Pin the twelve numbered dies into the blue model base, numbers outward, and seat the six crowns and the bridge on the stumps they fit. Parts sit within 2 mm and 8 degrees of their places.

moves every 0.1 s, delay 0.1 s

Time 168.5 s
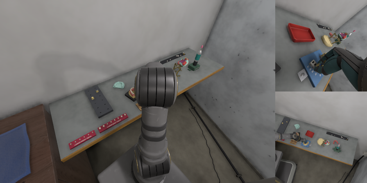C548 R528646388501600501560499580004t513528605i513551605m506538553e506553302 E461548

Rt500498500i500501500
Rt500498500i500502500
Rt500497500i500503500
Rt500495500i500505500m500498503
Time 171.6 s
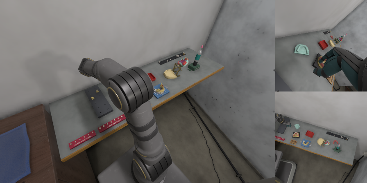C548 R466625375501600501577498564012t513522604i513557605m506536562e496553300 E461548

R424522488500507501500
R436524490500506501500
R450523492500505500500
R467519495e478525511
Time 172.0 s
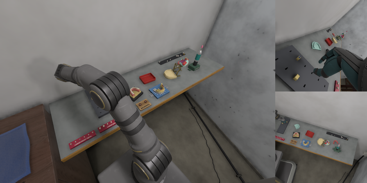C548 R442631371501600501581499558012t513522604i513557605m506536562e481563308 E461548

R481514497
R492508499
R498504500
hold
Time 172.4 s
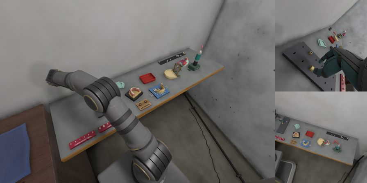C548 R433636370502600501583498556012t513522604i513557605m506536562e475569310 E461548

hold
hold
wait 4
R500503501
R500507501
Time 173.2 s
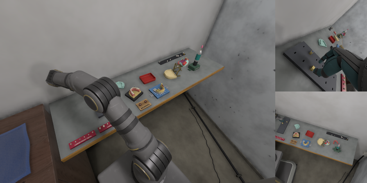C548 R433636370501600501583499556012t513522604i513557605m506536562e475570311 E461548

R500515501
R501520500
R501521500
R501517500
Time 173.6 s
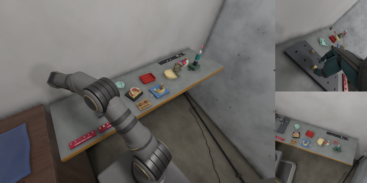C548 R433641370501600501583498556012t513522604i513557605m506536562e474571311 E461548

R501511500
hold
hold
hold
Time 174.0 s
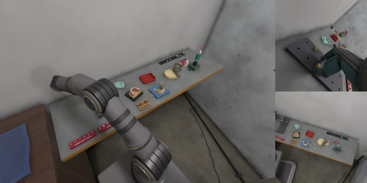C548 R433644370501600501583498556012t513522604i513557605m506536562e474572312 E461548

hold
Rt500504500i501494500
hold
Rt500504500i501494500
Rt499504500i500494500
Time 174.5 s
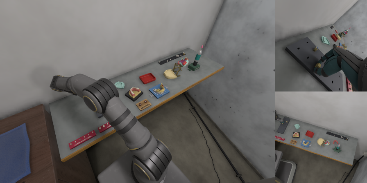C548 R433644370501600501583499556006t513525604i513552606m506536562e474572312 E461548

Ri500494500
Rt500501500i500496499
Rt501505498i501493497m500500498
Rt501508497i501491496m500500497
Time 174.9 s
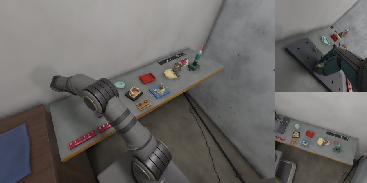C548 R433644370501600501583498556004t513526605i513550606m506536562e474572312 E461548

hold
Rt501509498i502491497m500500497
hold
Rm500500497
hold
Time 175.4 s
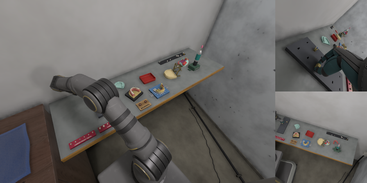C548 R433644370501600501583498556003t513527604i514549605m506537558e474572312 E461548

hold
R500497501m500500498
R500493501
R500486501
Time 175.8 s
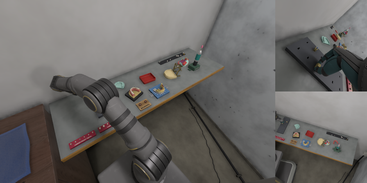C548 R433644370501600501583498556003t513527604i514549606m506537556e474572312 E461548

R502479501m500500498
R510474502
R520472503500499500500
R538474507500498500500t501508498m500501499
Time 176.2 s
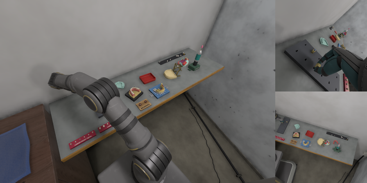C548 R434639370501600501583499556003t513527604i514549606m506537554e475570311 E461548

R553478509500496500500
R569483512500495500500
R578487513500494500500
R584489514500494500500
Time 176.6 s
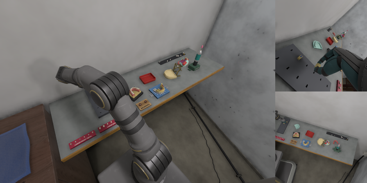C548 R450632373501600501580499559004t513527604i514549605m506538553e488558306 E461548

R586491514500494500500
R587493515500494500500
R587494515500494500500
R587496515500494499500
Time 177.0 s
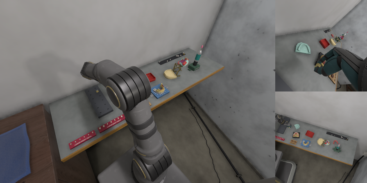C548 R476629377501600501576499564004t513527604i514549605m506538553e500551298 E461548

R587497514500494499500
R587499514500494499500
R586500514500494500500
R583502514500494500500
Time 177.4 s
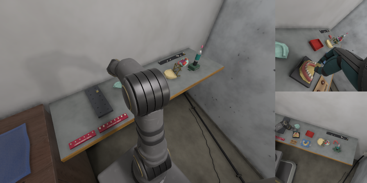C548 R499628381501600501573498569004t513527604i514549605m506538553e507549294 E461548

R578505513500494500500
R565511511
R550516509500496500500
R532521506
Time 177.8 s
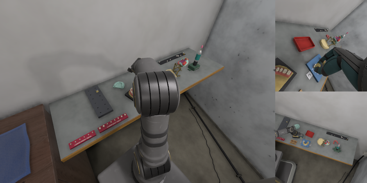C548 R518633388500600501568499573004t513527604i514549605m506538553e506551297 E461548

R518522503t502509497
R508519501
R502515501
hold
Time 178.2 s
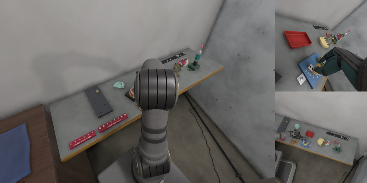C548 R526639389500600501567499575004t514527604i514549606m506538553e506552300 E461548

hold
hold
R500500500
hold
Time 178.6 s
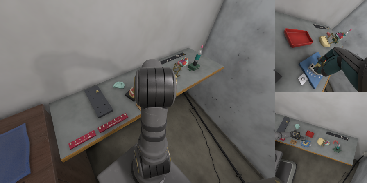C548 R526641390500600501567499575004t514527604i514549606m506538553e506553302 E461548

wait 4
R500501500
R501503500500499500500
R501504500500498500500
R502504500
R501504500
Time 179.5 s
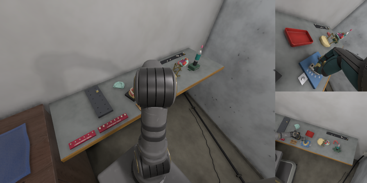C548 R526642389500600501566499575004t514527604i514549606m506538553e506553302 E461548

R501505500
hold
R500503500
hold
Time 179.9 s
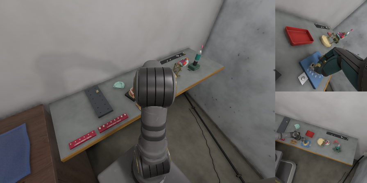C548 R527643389500600501565499576004t514527604i514549606m506538553e506553302 E461548

hold
R500502500
R500503501
R500505501
R499505501
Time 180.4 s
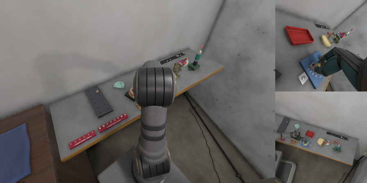C548 R527644389500600501565499576004t514527604i514549606m506538553e506553303 E461548

R499505500
hold
hold
hold
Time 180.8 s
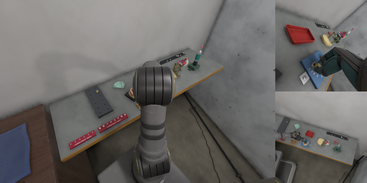C548 R527645389500600501565499576004t514527604i514549606m506538553e505553304 E461548

hold
Rt500504499i500495499
Rt500499500i500499500
Ri500501500
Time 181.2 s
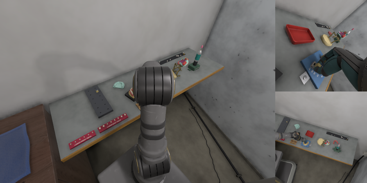C548 R526646389500600501565499576004t514527604i514550606m506538553e505553304 E461548

Rt500498500i500501500
Rt500498500i500502500
Rt500497500i500503500
Ri500503499
Rt500499500i500504499m500499503
Ri499503500m500499506
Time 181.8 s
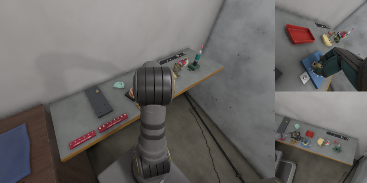C548 R526646389500600501565499576010t514523604i514554606m506538553e505553304 E461548

Rt499499500i499502500m500498506
Rm500500505
Rm500500504
hold
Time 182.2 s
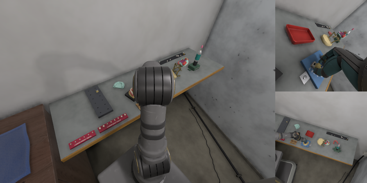C548 R527646389500600501565499576011t513522604i513557605m506536560e505553304 E461548

hold
R500497501
R500493501
R498486501
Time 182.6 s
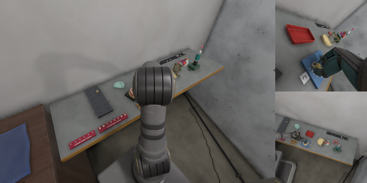C548 R527645389500600501565499576011t513522604i513557605m506536562e505553303 E461548

R494481500
R482478500501502500500
R468477499501503501500
R449481499502504502500
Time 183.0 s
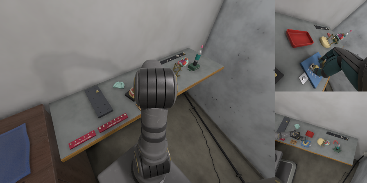C548 R524640389500600502566499575011t513522604i513557605m506536562e506553301 E461548

R433485499502505502500
R421489499502506503500
R415493498502507503500
R413495497503507503500
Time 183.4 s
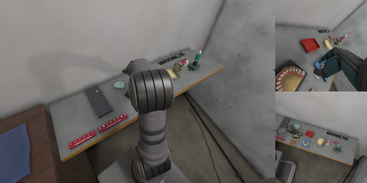C548 R504635389498600504570499571011t513522604i513557605m506536562e503552299 E461548

R411497497503507503500
R411499497503507503500e474511520
R410500498503507503500
R411502497503507503500
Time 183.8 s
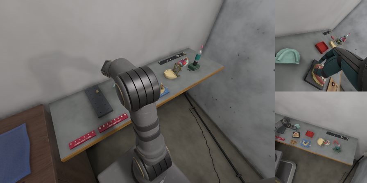C548 R483631385496600507575498566011t513522604i513557605m506536562e502551299 E461548

R411503497503507503500
R413506497503507503500
R417508497503507503500
R429510498503505502500
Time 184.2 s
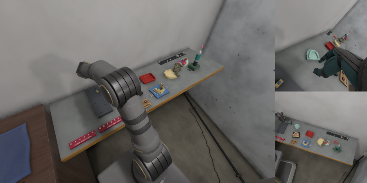C548 R456632385494599511580499560011t513522604i513557605m506536562e491557307 E461548

R444512498503504502500
R463511499
R479509500501502501500
R491506500
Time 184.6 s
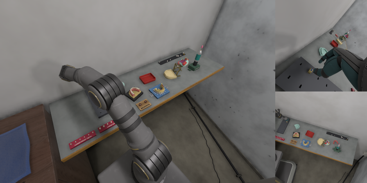C548 R439635384493599514583498556011t513522604i513557605m506536562e479567311 E461548

hold
hold
hold
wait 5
R500503501
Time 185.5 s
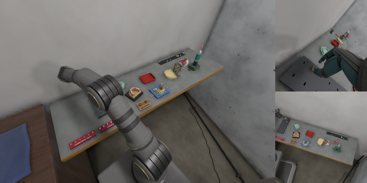C548 R437637384493599514583498556011t513522604i513557605m506536562e478569312 E461548

R500507501
R500515501
R501520500
R501521500
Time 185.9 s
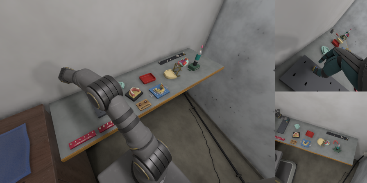C548 R437639384493599514583498556011t513522604i513557605m506536562e477569312 E461548

R501517500
R501511501
hold
hold
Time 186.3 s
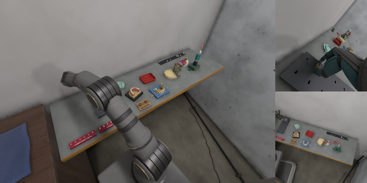C548 R437645384493599514583498556011t513522604i513557605m506536562e476571313 E461548

hold
R500500500
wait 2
Rt500500501
Rt500504500i500496500
Rt500504500
Rt500505500i500495500
Rt500504500i500495500
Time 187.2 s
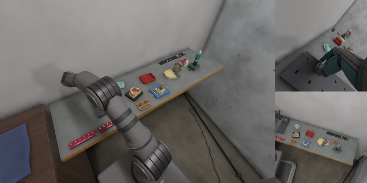C548 R437645384492599514583499556007t513525604i513553605m506536562e476571313 E461548

Rt500504500i501495500
Ri500500499
Rt500504499i501496499
Rt500508497i501492497m500500498
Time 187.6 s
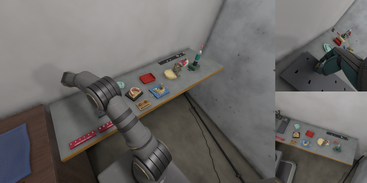C548 R437644384492599514583499556004t513527605i513551606m506536562e476571313 E461548

Ri501491497m500500497
Ri501491497
Rt501508498m500500497
Ri501492498
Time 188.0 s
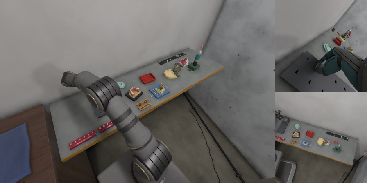C548 R437645384493599514583499556003t513528604i513550605m506536559e476571313 E461548

Rm500500497
hold
hold
R501497500m500500498
R501493501
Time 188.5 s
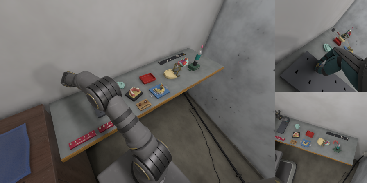C548 R437645384493599514583499556003t513528604i513550605m506536556e476571313 E461548

R501485501
R503479501m500501498
R512474501500499500500
R524472501500498500500
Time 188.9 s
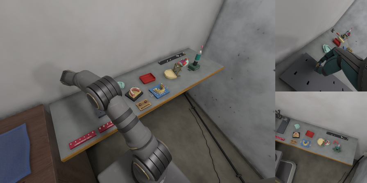C548 R437641385493599514583498556003t513528604i513550605m506537554e477570313 E461548

R543474502500497500500
R559478503500496500500
R575482504500496500500
R584486503500495500500
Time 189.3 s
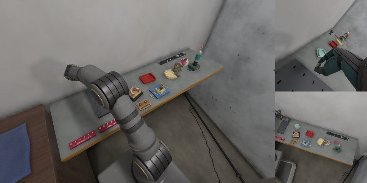C548 R447634385492599514582498558003t513528604i513550605m506537553e484562309 E461548

R590489503500495500500
R592492503500494500500
R593494504499495500500
R592496504499494500500
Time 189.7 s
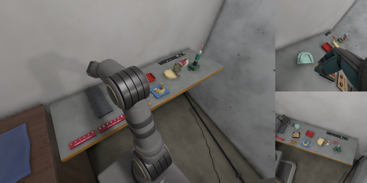C548 R473630386491599514578498562003t513528604i513550605m506537553e498553301 E461548

R592497504499495500500
R591499504500494499500
R589501503500495499500
R584504503500495499500
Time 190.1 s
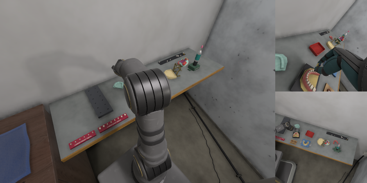C548 R501629387490599512574499567003t513528604i513550605m506537553e507549294 E461548

R572510503500496500500
R556515502500497500500
R537520502
R521522501
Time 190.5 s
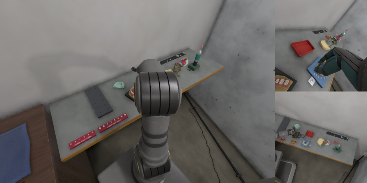C548 R519634391490599512571499570003t513528604i513550605m506537553e506551296 E461548

R509520501500499500500
R503515501
R500509500
hold
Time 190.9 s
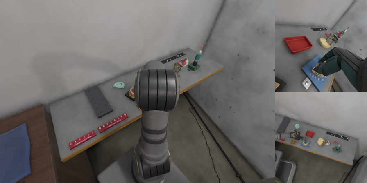C548 R524640391489599512570499571003t513528604i513550605m506537553e506552300 E461548

R499502500
hold
hold
hold
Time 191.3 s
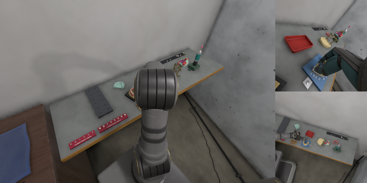C548 R524642391489599512570499571003t513528604i513550605m506537553e506552300 E461548

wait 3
R500501501500501500500
R501502501
R501504501500502500500
R501504501
R501504500
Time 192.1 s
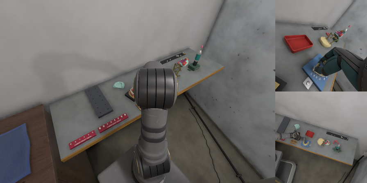C548 R524642391489599512571499570003t513528604i513550605m506537553e506552301 E461548

R500504500
R500504500
hold
R500502500
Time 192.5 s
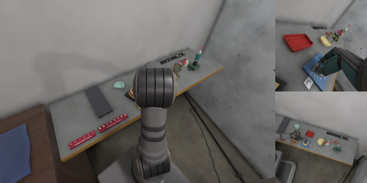C548 R525644391489599512572499570003t513528604i513550605m506537553e506553302 E461548

hold
R500502501
R500503501
R500505501
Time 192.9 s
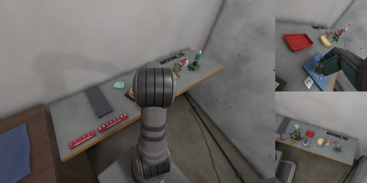C548 R525644391490599512571499570003t513528604i513550605m506537553e505553302 E461548

R500505501
R500505500
hold
hold
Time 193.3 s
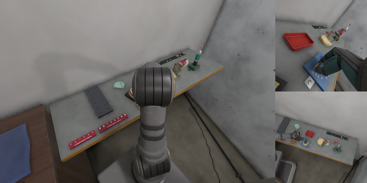C548 R530642388489599512571499570003t513528604i513550605m506537553e511550300 E461548

hold
hold
R500500501t501504499i501496499
Rt500499500i500499500
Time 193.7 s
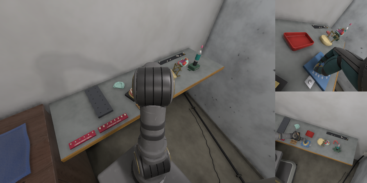C548 R525646391490599512571499570003t513528604i513550605m506537553e505553303 E461548

Ri500501500
Rt500499500i500502500
Rt500498500i500503500
Rt500497500i500503500
